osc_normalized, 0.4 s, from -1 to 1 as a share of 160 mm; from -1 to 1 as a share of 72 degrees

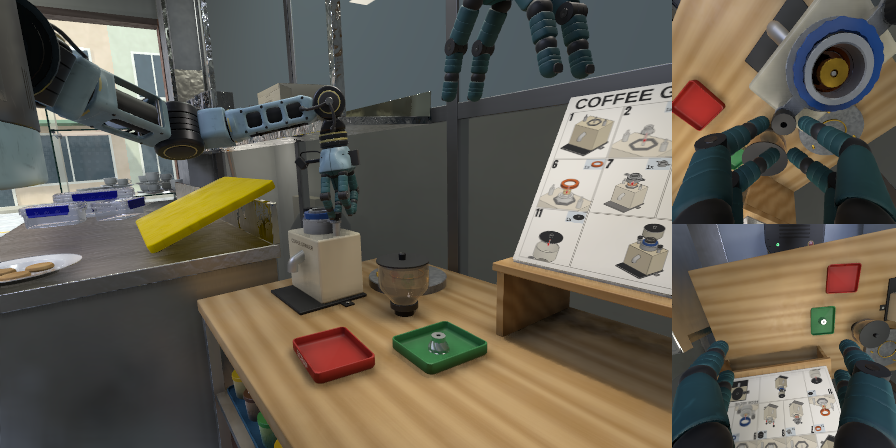R 564 -78 389, 0 0 -100, 0 100 0, 112, tips 19 -66 131, 19 66 131, -19 66 131, -19 -66 131. L 554 356 205, 6 -5 -100, 63 78 0, 29, tips 19 22 130, 19 -23 131, -19 -12 127, -19 11 127. Base. Camera 256 -387 324, 35 92 -18, 93 -36 -6

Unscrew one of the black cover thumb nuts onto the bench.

[0.000, 0.000, 0.000, 0.000, 0.000, 0.000, -1.00, 0.000, 0.000, 0.000, 0.000, 0.000, 0.000, 0.000, 0.000, 0.000, 0.000, 0.000, 0.000, -0.083, -0.024, -0.003, -0.001, 0.001, -0.639, 0.48, -0.006, 0.007, 0.001, 0.000, 0.000, 0.000, 0.000, -0.040, 0.009, 0.000, 0.036, 0.009, 0.000, 0.000, 0.000]
